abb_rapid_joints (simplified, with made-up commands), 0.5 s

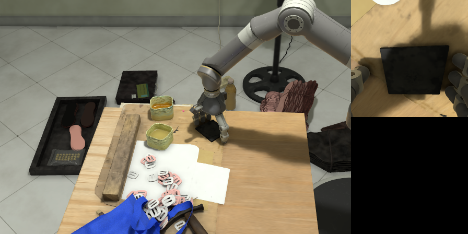R joints 41 51 -5 88 -7 47 20, 493 -428 23, 0 0 -100, 15 -99 -1, 127, tips 0 -76 176, 30 74 178, 0 74 178, -30 74 178. Torso joints 631. Camera 1095 836 1289, -25 -72 -65, -92 39 -7
MoveAbsJ [41.4,51.5,-4.6,88.5,-6.6,47.2,20.4], v10, fine, tool0;
g_MoveTo 127.4;
Set_thumb [0.0,-76.3,176.0];
Set_index [30.3,74.4,178.2];
Set_middle [0.0,74.4,178.3];
Set_ring [-30.3,74.4,178.3];
Set_torso [631.3];

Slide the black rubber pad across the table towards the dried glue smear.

MoveAbsJ [39.5,48.6,-4.6,94.7,-5.3,43.3,22.7], v80, fine, tool0;
g_MoveTo 128.0;
Set_thumb [0.0,-76.0,176.7];
Set_index [30.3,74.9,178.5];
Set_middle [0.0,74.9,178.5];
Set_ring [-30.3,74.9,178.5];
